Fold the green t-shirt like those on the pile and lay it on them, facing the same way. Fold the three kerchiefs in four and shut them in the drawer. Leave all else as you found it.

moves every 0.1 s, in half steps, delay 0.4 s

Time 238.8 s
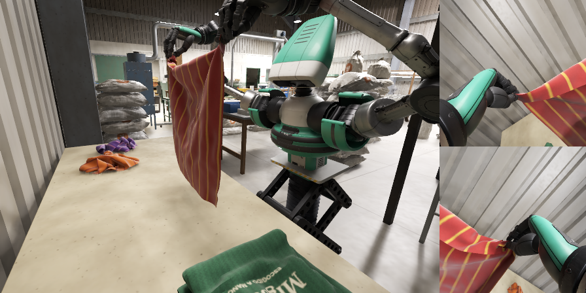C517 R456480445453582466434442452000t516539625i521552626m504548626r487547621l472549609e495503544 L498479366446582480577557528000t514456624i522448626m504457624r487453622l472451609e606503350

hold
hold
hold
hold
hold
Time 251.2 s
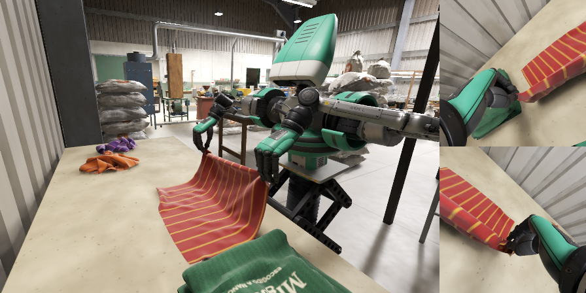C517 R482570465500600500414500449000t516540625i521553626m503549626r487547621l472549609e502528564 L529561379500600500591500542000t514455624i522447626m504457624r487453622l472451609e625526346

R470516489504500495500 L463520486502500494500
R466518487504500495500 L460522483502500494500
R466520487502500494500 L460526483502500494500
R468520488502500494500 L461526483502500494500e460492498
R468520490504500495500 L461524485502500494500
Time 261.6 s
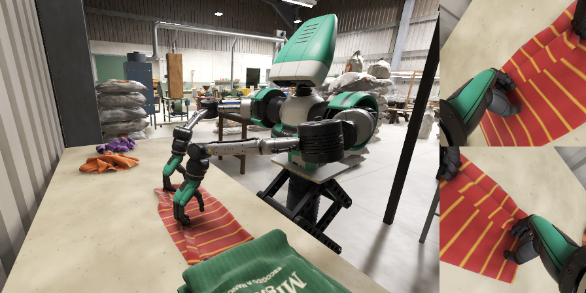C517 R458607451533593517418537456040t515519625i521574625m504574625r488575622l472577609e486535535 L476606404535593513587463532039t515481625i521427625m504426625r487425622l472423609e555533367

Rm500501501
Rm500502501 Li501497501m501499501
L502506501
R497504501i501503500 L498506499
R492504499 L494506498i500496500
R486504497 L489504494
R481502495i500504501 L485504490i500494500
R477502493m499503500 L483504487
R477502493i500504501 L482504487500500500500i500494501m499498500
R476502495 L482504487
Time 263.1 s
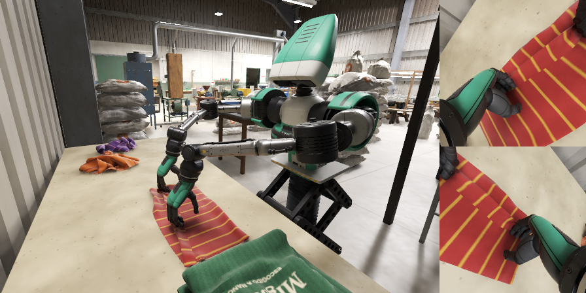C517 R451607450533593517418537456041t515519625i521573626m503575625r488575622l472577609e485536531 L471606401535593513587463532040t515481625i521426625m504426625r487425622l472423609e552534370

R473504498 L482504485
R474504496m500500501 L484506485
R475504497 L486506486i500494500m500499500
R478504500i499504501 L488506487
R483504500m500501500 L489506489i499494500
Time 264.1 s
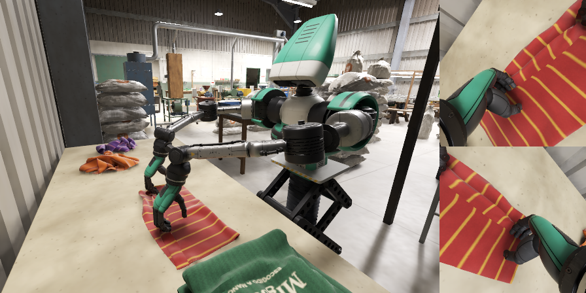C517 R440607447533593517418537456041t515519625i521575626m504574626r488575622l472577609e484538524 L462606395535593513587463531040t515481625i521426625m504425625r487425622l472423609e548537376

R497504501501502503500 L501504498498500499500
R499504502500504506500 L503504499498500506500i500494501e504490489
R501504503496506511500 L503504499496500511500
R505502504492506514500m499501500 L504504500494500515500
R506502502491506518500e504492529 L506504502491498518500
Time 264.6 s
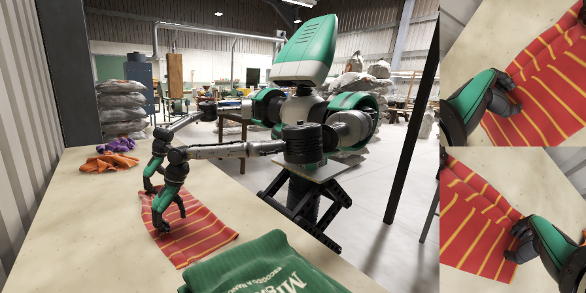C517 R439607447532593517418536456041t515519625i521574625m504574625r488575622l472577609e484538524 L462606395534593512588464532040t515481625i521426625m504426625r487425622l472423609e548537375

R506502500490508520500m500499500 L506504502492498521500i500496501m500501500
R506502500490508522500 L506504502491500522500
R504504500491508522500i499500500 L506504500491500522500i500499500
R504506500491508522500i500498500 L506506502491500522500
R504508500490508520500i500497500 L506508502492500521500i500502500
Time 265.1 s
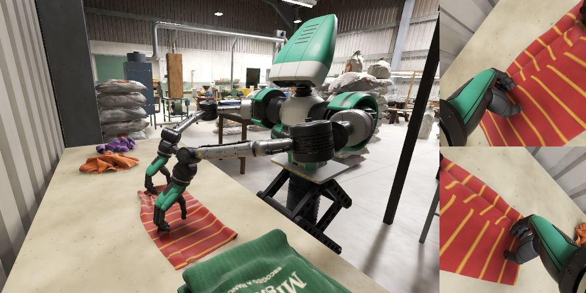C517 R440608447519598509411521459042t515519625i521577626m504575625r488575622l472577609e485537531 L462606395519598507592479534042t515481625i521423626m504425626r487425622l472423609e553534369

R503508499492506516500 L506508502494500517500i500503500
R502508501495504513500 L504508501495500513500i500504500
R502506501496502509500 L502506501497500507500i500504499
Rt500501500
L501506498500500500500
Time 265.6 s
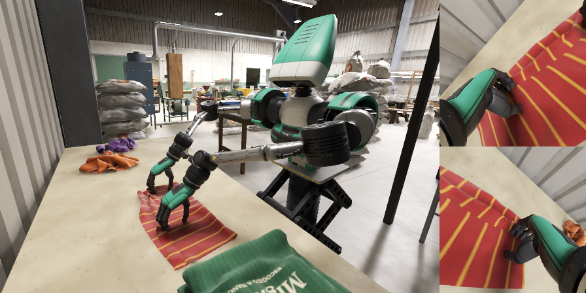C517 R440609447501600500407501464041t515519625i521575626m504574625r488575622l472577609e486538536 L463608395501600500594499534042t515481625i521422626m504426625r487425622l472423609e557534365

Rt501501500 Li500499500
hold
R498508499t501495500i500505500m500506500r500505500l500505500 L496506499t500506500i500494500m500495500r500495500l500496500
R494508498t501488500i500511500m500511500r500511500l500511500 L494506498t500514500i500489500m500489500r500489500l500490500
R493508497t501481499i500516500m500516500r500515500l501511500 L494506498t500521499i500485500m500484500r500485500l501489500
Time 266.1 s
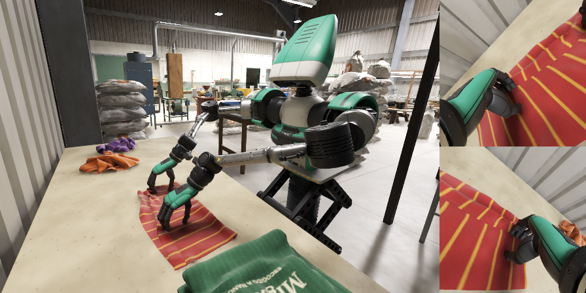C517 R440609447496600498406495466041t514519625i521574626m504574625r488575622l472577609e487539537 L463608396496600498594504534039t515480624i521427625m504426625r487425622l472423609e558534363

R494508498t502474499i500517500m500517500r500517500l501512498 L495506496t501528498i500483500m500483500r500483500l501488498
R496508499t502469496i500517500m500518500r500515499l500511496 L495506496t502531496i500483500m500483500r500486499l500489497
R496508499t502471492i500515498m500516499r500513500l500511495 L494506498t502529492i500485499m500484500r500487500l500488495
R496506499t501480492r500508500 L494504498t502519492l499490495
R494504500t501490495i500505499r500506500l499507496 L494500498t501508495i500496499r500494500l499494497
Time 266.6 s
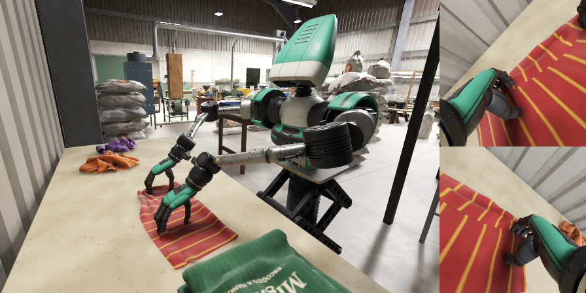C517 R439609446496600498406495466065t515508624i521588626m504588626r488588622l473589609e486539536 L462608395496600498594504534066t514493624i521413626m504413626r487412622l473412609e558534364

R494502500t500506503m500503500r500504500l499506497 L494500498t499492504m500497500r500496500e496494505
R494500498t500512506i501504498 L494500498t499487507l499496498
R494500498t498512506i500502500r500501500 L494500498t499488506m500499499
R494500498t498508503i500500501 L494500498t499493502
R493502497t498508503m500499501 L493500497t499494502m500501500
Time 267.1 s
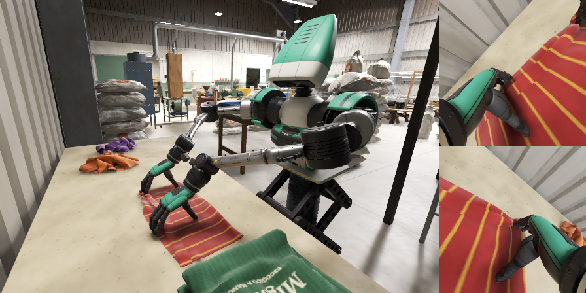C517 R438610446496600498406495466096t517475617i521605624m504606625r488606622l473601604e486540535 L460609394496600498594504534096t517525617i521394624m504394626r487395622l472397603e557535365

R493502497t499507502m500499500 L493502497t499494502
R493502497t500507502 L493502497
R493502497t500507503 L493502497
R493502497t500507502 L493502497t500496502
R493502497 L494502498
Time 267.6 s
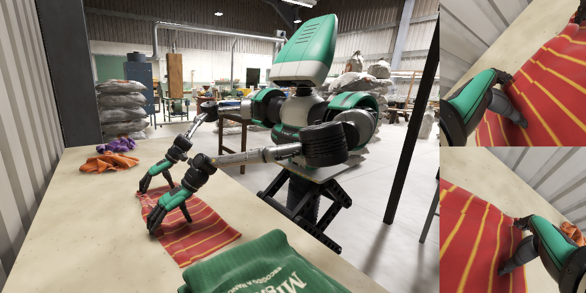C517 R436610445496600498406496466096t515485622i521605625m504607626r488607622l472605602e486539534 L459609394496600498594504534096t515514622i521394624m504394625r487393622l472395602e556534366

R493504497 L493502497
R492504499t501505501 L493502497
R492504499 L493502497t501496502
R493504497t502504501 L493502497t501497501
R494504498 L494502498
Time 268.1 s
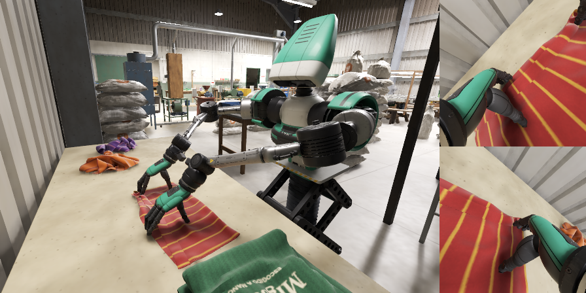C517 R435609445497600498406496466096t514489623i521604625m504606625r488607622l472605602e486540533 L457609393497600498594504534096t515512623i521394624m504394626r487393622l472395602e555535367

R494504498t502503501 L494502498
Rt501503501
Lt501499500
Rt501503501 Lt500501500
Lt500502499
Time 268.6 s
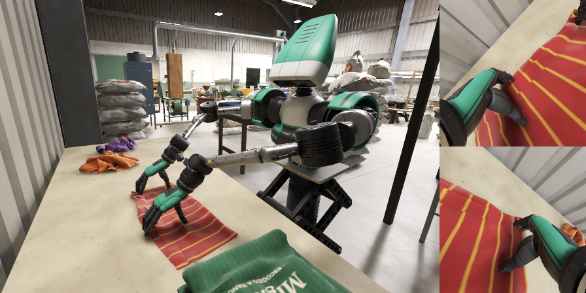C517 R433609444497600498406496466096t515489623i521604625m504606625r488607622l472605602e485540532 L456609393497600498594504534096t515512623i521394624m504394626r487393622l472395602e554535367

Lt500504498
Rt501504501
hold
Rt502505501 Lt500500501
Rt502504500 Lt500498502
L498502499t500497502
hold
Lt500496502
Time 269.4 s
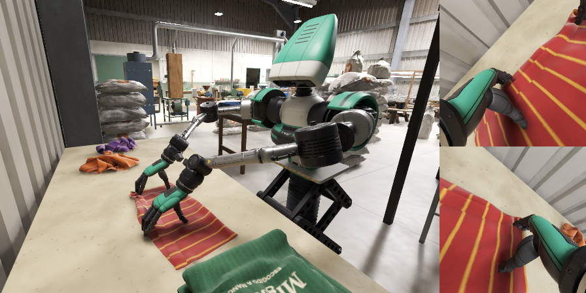C517 R433609444497600498406496466096t515488623i521604625m504606625r488607622l472605602e485540532 L455609393496600498594504534096t515515621i521394624m504394626r487393622l472395602e554535367

Rt500502501 Lt500495502
Lt500494502
hold
hold
Rt500501500 Lt501495502
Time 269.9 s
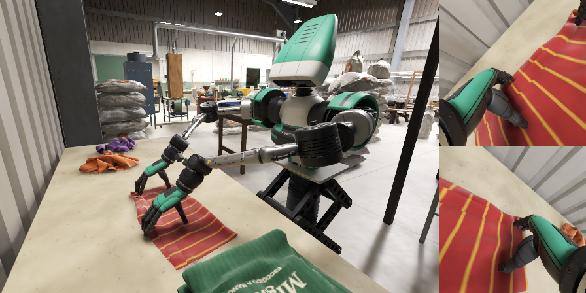C517 R433609444496600498406496466096t516491622i521604625m504606625r488607622l472605602e485540532 L455609393496600498594504534096t515515622i521394624m504394626r487393622l472395602e554535368

hold
hold
Lt501495502
Rt499502500
Lt501495501
hold
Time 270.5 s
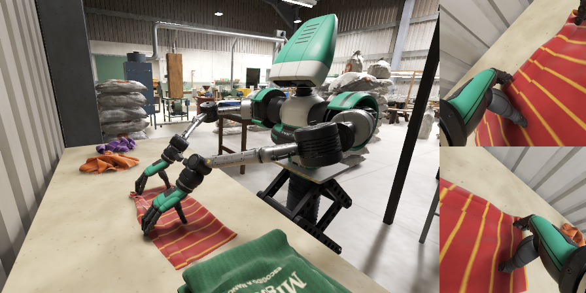C517 R433609444496600498406496466096t516491623i521604625m504606625r488607622l472605602e485540532 L455609393497600499594504534096t515513623i521394624m504394626r487393622l472395602e554535368

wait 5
Lt501497502
hold
Lt501497501
hold
Lt501498501
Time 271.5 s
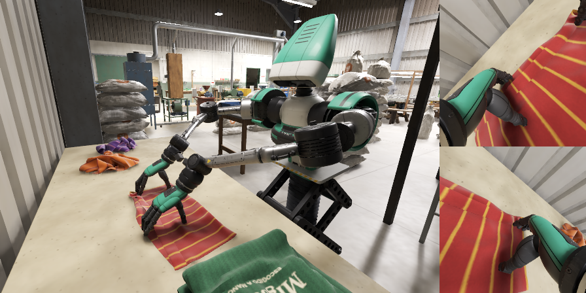C517 R433609444496600498406496466096t516491622i521604625m504606625r488607622l472605602e485540532 L455609393497600499594504534096t515511623i521394624m504394626r487393622l472395602e554535368

hold
hold
hold
Lt501499500
hold
hold
